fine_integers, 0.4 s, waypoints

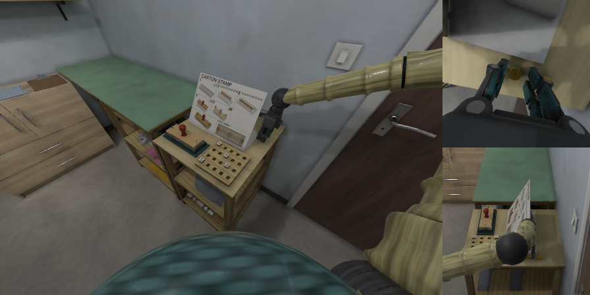R 720 -289 37, 11 11 -99, 71 -70 0, 42. Head -5 46. Camera 131 -7 567, 70 -6 -71, -8 -100 0
71983,-28930,3677,-28374,-11937,-2204,4223,-831,7946

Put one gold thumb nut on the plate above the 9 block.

71965,-28797,2604,-28372,-11937,-2215,3724,-828,7946
